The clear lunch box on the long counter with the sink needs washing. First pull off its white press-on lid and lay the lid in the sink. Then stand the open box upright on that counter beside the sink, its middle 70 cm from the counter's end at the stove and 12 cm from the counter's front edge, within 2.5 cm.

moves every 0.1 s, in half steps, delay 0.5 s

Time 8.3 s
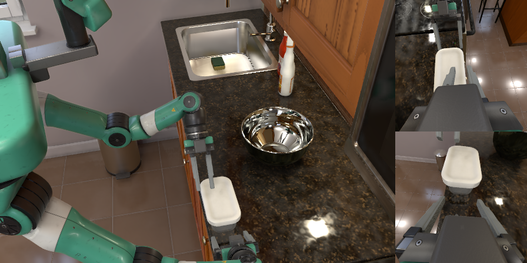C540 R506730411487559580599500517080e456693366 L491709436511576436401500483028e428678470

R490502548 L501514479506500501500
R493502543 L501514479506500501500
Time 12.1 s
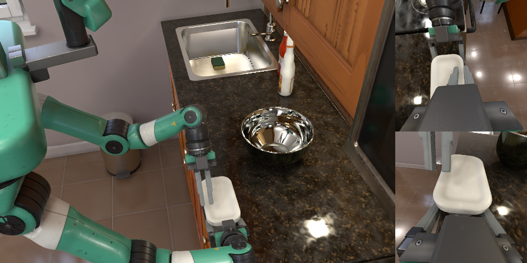C540 R502733428486553583599500517077e452696372 L492713426510582444401500483012e429677462

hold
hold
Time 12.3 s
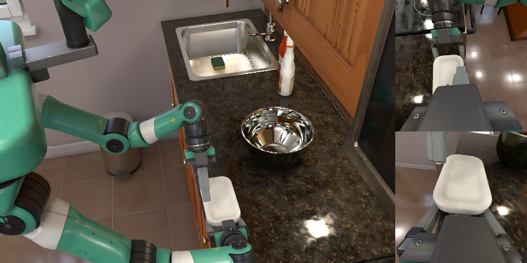C540 R502733428486553583599500517077e452696372 L492709428511582444402500482000e429677463

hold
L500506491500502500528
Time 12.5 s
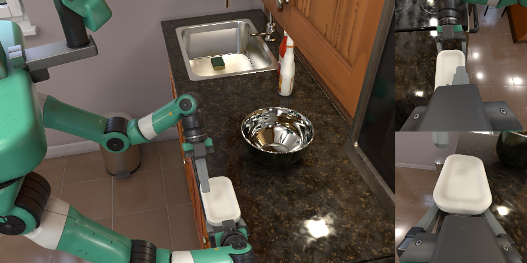C540 R502733428486553583599500517077e452696372 L491707434515581443403501476000e428679466

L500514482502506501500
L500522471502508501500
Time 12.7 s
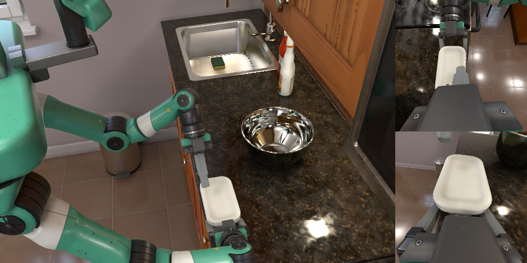C540 R502733428486553583599500517077e452696372 L491706437516581443404501474000e427679468

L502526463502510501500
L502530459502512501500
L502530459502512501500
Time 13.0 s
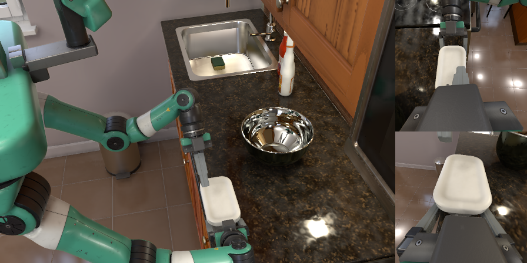C540 R502733428486553583599500517077e452696372 L491706437516581443404501473000e427679468

L500528462502510501500
L500524467502508501500
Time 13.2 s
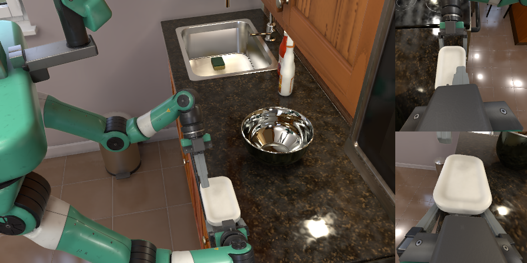C540 R502733428486553583599500517077e452696372 L491707436516581443403501474004e427679467

L500524478502506501500
L502524487
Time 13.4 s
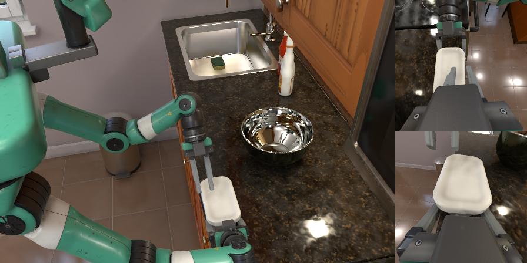C540 R502733428486553583599500517077e452696372 L491709434514581443403501477028e427679466

L500522496
L500520500
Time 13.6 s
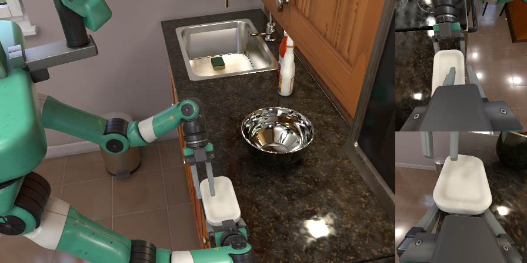C540 R502733428486553583599500517077e452696372 L491712430512581443402500480028e428679464

L500514500
L500510500
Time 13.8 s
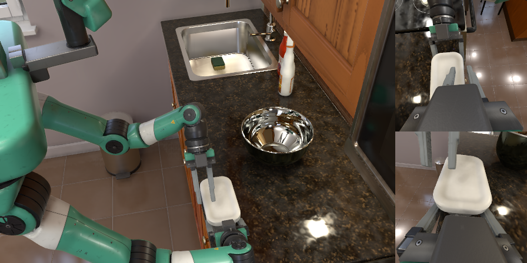C540 R502733428486553583599500517077e452696372 L491714427510582443402500483028e428678463

L500506500
hold
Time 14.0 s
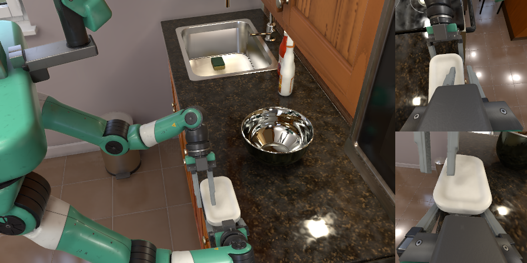C540 R502733428486553583599500517077e452696372 L491715426509582443401500484028e428678462

L500502500500500500472
hold
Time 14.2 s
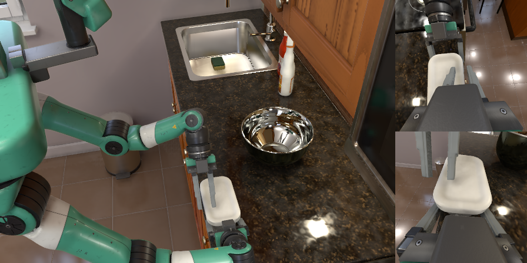C540 R502733428486553583599500517077e452696372 L492717426509582443401500484028e428678462

hold
hold
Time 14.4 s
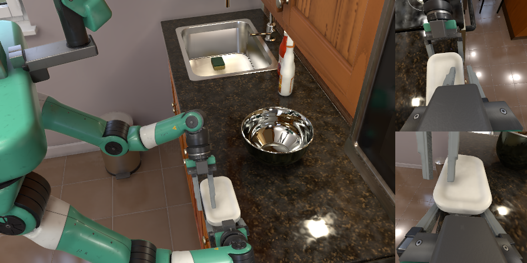C540 R502733428486553583599500517077e452696372 L491718426509582443401500484028e428678462

hold
hold
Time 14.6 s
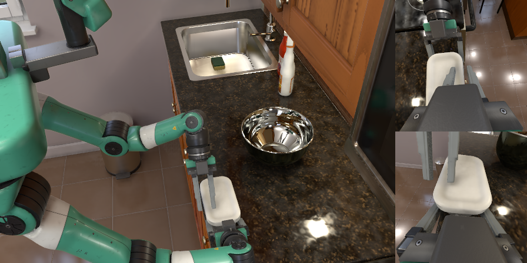C540 R502733428486553583599500517077e452696372 L492718426509582443401500484028e428679462

hold
hold
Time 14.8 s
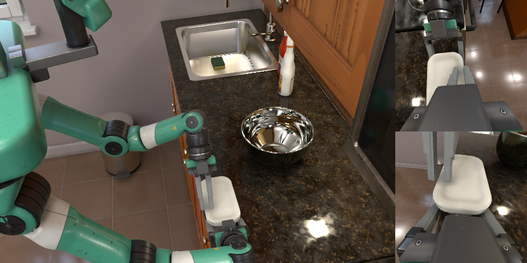C540 R502733428486553583599500517077e452696372 L492718426509582443401500484011e428678462

L499498502
L499494502
L499490502
L500486500
L500482500
L500480500
L499474502
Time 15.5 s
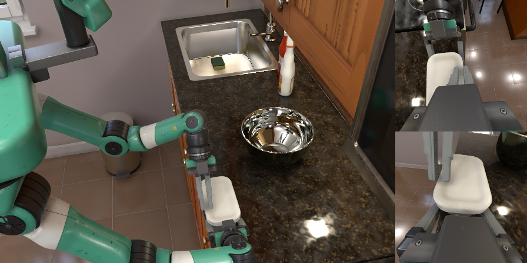C540 R502733428486553583599500517077e452696372 L492718426509582443401500484011e428678462

L501468503
L501462503
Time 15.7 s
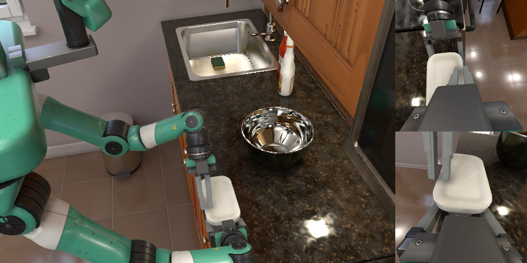C540 R502733428486553583599500517077e452696372 L491717426509582443401500484011e428678462

L501458507500498500500
L498458537498490499500
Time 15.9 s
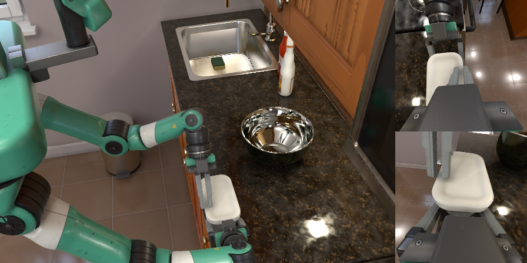C540 R502733428486553583599500517077e452696372 L491716426509582443401500484011e428678462

L495464571496480498500
L492474605493472497500
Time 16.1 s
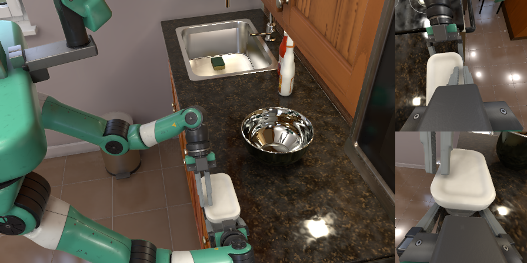C540 R502733428486553583599500517077e452696372 L491714426509582443401500484011e428678462

L490480624493466497500
L484486634491464496500
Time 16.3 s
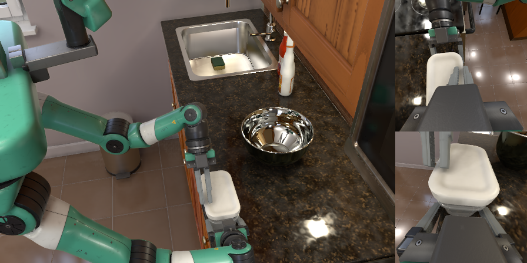C540 R502733428486553583599500517077e452696372 L491711426509582443401500484011e429677462

R500498500 L480490639494462495500
R500488500 L476494644492460494500
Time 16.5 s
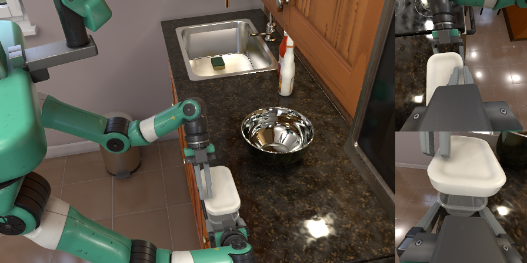C540 R502733428486553583599500517077e452696372 L491708429511582443402500482011e429676463

R499476506 L473496645492458494500
R500462533500502500500 L470496645492458494500
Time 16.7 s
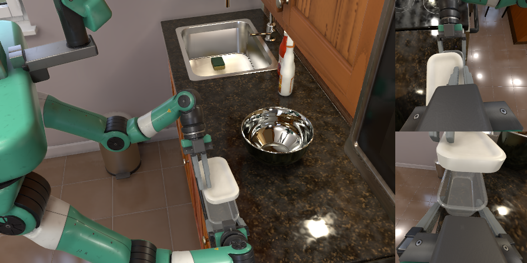C540 R502733428486553583599500517077e452696372 L491706437516581443404501474011e428678467

R499452566502504501500 L468498646494458495500
R501444596502508501500 L465498647494456495500
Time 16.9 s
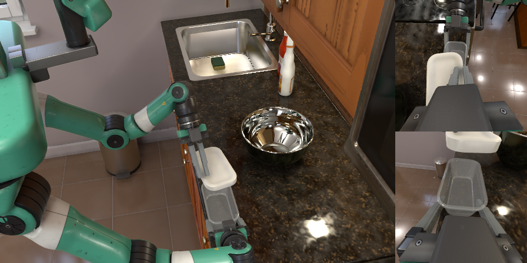C540 R502733428486553583599500517077e452696372 L490704448523579443407501464011e425681472

R501438614502508501500 L461498646494456495500
R499434623502510501500 L460498643494458495500
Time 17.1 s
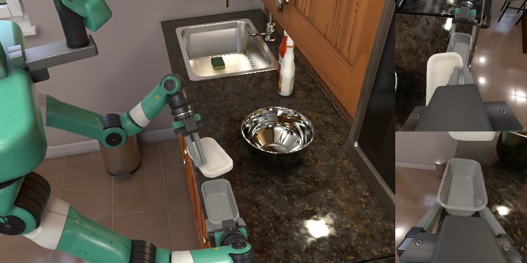C540 R502732428486553583599500517077e452696372 L488704459530577444411502454011e421684478

R496430629503512499500 L460496640494458495500
R496428633503512499500 L458496635494460495500
